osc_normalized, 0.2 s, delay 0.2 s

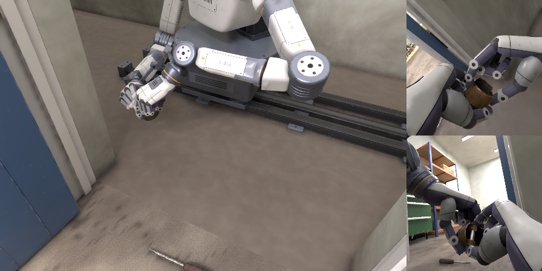R 480 201 217, -2 97 -25, 65 20 73, 21, tips 10 21 124, 16 70 125, 6 45 63, -10 43 56, -22 42 51. L 485 224 201, 13 -4 -99, -98 13 -13, 24, tips 28 -19 124, 19 -69 125, 6 -46 61, -10 -43 56, -22 -42 51. Base. Camera 744 891 746, -42 -61 -67, -82 57 1

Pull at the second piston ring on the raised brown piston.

[0.000, 0.000, 0.000, 0.000, 0.000, 0.000, 0.88, 0.000, 0.000, 0.000, 0.000, 0.000, 0.000, 0.000, 0.000, 0.000, 0.000, 0.000, 0.000, 0.000, 0.000, 0.000, 0.003, 0.016, -0.004, 0.012, -0.001, -0.010, 0.81, 0.000, 0.000, 0.000, 0.000, 0.000, 0.000, 0.000, 0.000, 0.000, 0.000, 0.000, 0.000, 0.000, 0.000, 0.000, 0.000, 0.000, 0.000]
